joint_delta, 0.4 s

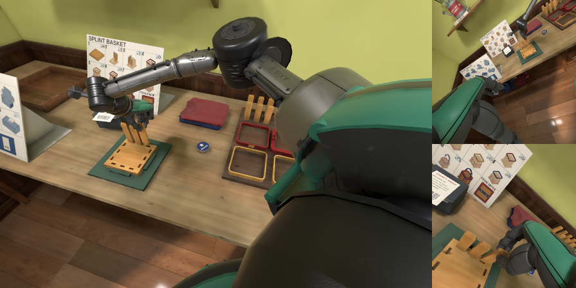R joints 97 28 -113 79 61 -84 116, 596 -208 138, 2 -2 -100, 52 -85 3, 3, tips 15 36 124, 23 54 125, 6 54 125, -10 43 56, -22 42 51. L joints -14 94 58 87 119 -103 -37, 361 457 487, 0 1 -100, -66 75 1, 96, tips 15 12 123, 21 -106 124, 4 -106 125, -13 -107 122, -28 -104 102. Torso joints 311. Base. Head -44 45. Camera 85 -57 567, 47 -49 -73, -69 -72 4

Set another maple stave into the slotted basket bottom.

R487487502475506494502497t502516494i499492497m499493497r500499500l501500500 B500500500
